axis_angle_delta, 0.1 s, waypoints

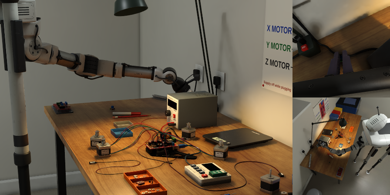R 974 -272 31, 54 -46 -70, -64 -77 1, 8. Base. Camera -682 -1603 548, 68 70 -21, 72 -70 0

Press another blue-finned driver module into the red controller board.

position: 0.0 0.0 0.1; rotation: 0.05 0.00 1.00 0.5; gripper: 0.0
base: 0.0 0.0 0.0
